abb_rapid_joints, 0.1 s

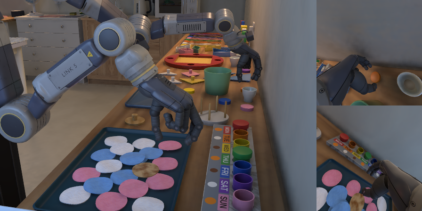R joints -7 22 7 104 -2 -88 -2, 521 -190 83, 0 0 -100, 100 0 0, 48, tips 15 16 125, 23 78 125, 6 78 125, -10 41 66, -21 39 60. L joints 27 61 -37 39 10 -64 38, 700 409 56, -1 -1 -100, -78 -62 1, 51, tips 15 -14 124, 24 -81 126, 6 -80 125, -10 -40 66, -22 -39 60. Torso joints 546. Base. Camera 621 -814 384, -19 92 -35, 98 21 -1
T_ROB_R: MoveAbsJ [-6.8,21.9,7.4,103.8,-2.2,-88.5,-1.6], vmax, fine, tool0;
T_ROB_R: g_MoveTo 47.6;
T_ROB_R: Set_thumb [15.0,15.6,124.6];
T_ROB_R: Set_index [23.5,78.3,125.4];
T_ROB_R: Set_middle [5.9,78.2,125.2];
T_ROB_R: Set_ring [-9.9,40.7,65.8];
T_ROB_R: Set_little [-21.0,39.4,59.5];
T_ROB_L: MoveAbsJ [27.0,61.2,-36.8,39.1,10.2,-63.9,38.2], vmax, fine, tool0;
T_ROB_L: g_MoveTo 51.5;
T_ROB_L: Set_thumb [14.7,-13.8,124.3];
T_ROB_L: Set_index [24.2,-80.5,125.9];
T_ROB_L: Set_middle [6.3,-80.0,125.2];
T_ROB_L: Set_ring [-9.9,-40.2,66.1];
T_ROB_L: Set_little [-21.7,-39.1,59.6];
Set_torso [546.0];
Set_base [0.0,0.0,0.0];

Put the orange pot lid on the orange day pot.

T_ROB_R: g_MoveTo 48.0;
T_ROB_R: Set_thumb [15.0,15.7,124.6];
T_ROB_R: Set_index [23.5,78.3,125.3];
T_ROB_R: Set_middle [6.0,78.1,125.3];
T_ROB_R: Set_little [-20.7,39.3,59.6];
T_ROB_L: MoveAbsJ [26.6,61.6,-36.9,37.2,8.9,-62.9,40.0], vmax, fine, tool0;
T_ROB_L: g_MoveTo 51.6;
T_ROB_L: Set_thumb [14.8,-14.3,124.3];
T_ROB_L: Set_index [24.1,-80.9,125.9];
T_ROB_L: Set_middle [6.4,-80.0,125.1];
T_ROB_L: Set_ring [-9.9,-40.2,66.2];
T_ROB_L: Set_little [-21.4,-39.0,59.5];
Set_base [-0.1,0.2,0.0];
